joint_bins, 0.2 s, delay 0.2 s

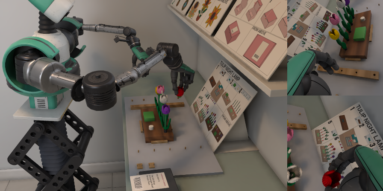R joints 86 34 -76 91 81 -63 5, 542 -18 231, 1 0 -100, 62 79 0, 28, tips 14 23 125, 25 66 126, 6 66 125, -10 41 60, -22 40 55. L joints 96 103 -97 125 108 -56 -28, 356 322 185, -6 -6 -100, -71 71 0, 55, tips 15 -12 124, 24 -82 125, 6 -81 125, -10 -40 66, -22 -39 59. Torso joints 318. Base. Camera 456 -1187 723, -5 91 -40, 100 4 -2

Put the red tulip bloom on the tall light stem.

129 119 127 138 120 125 147 36 128 128 128 128 128 128 128 128 128 128 128 128 128 128 128 128 128 128 128 128 128 128 145 128 128 128 128 128 128 128 128 128 128 128 128 128 128 128 128 128 128 128
